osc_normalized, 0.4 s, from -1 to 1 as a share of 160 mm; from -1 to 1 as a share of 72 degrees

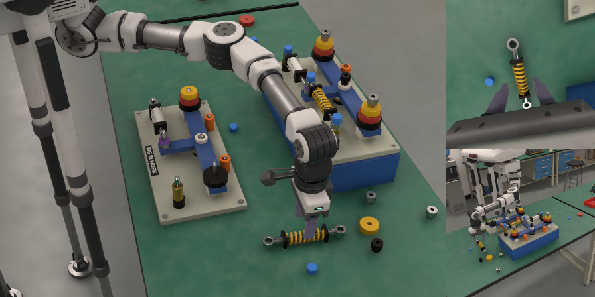R 469 -625 861, 0 1 -100, 30 96 0, 50. Base. Camera -87 -1272 1837, 36 65 -67, 87 -49 -1

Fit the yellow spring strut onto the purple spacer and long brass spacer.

[0.008, -0.004, -0.019, -0.002, 0.001, -0.011, 0.08, 0.000, 0.000, 0.000]
